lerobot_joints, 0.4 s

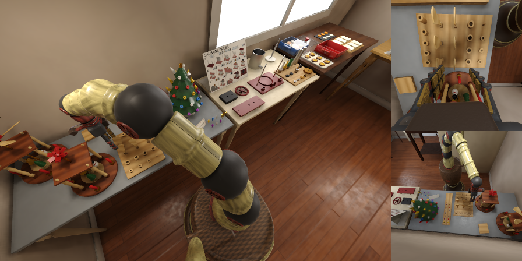R joints -40 25 20 74 0 61 117, 540 434 927, -1 -1 -100, -97 -24 1, 68. Torso joints 112. Base. Camera 42 170 1589, 50 -21 -84, -38 -92 1
{"j1.pos": -40.5, "j2.pos": 25.4, "j3.pos": 19.8, "j4.pos": 73.7, "j5.pos": -0.3, "j6.pos": 61.4, "j7.pos": 116.9, "grip.pos": 52, "t1.pos": 111.7, "forward.pos": 0.0, "left.pos": 0.0, "turn_left.pos": 0.0}

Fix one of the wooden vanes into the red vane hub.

{"j1.pos": -40.0, "j2.pos": 26.6, "j3.pos": 21.3, "j4.pos": 74.2, "j5.pos": -0.5, "j6.pos": 57.7, "j7.pos": 119.7, "grip.pos": 15, "t1.pos": 111.7, "forward.pos": -0.1, "left.pos": -0.1, "turn_left.pos": 0.0}
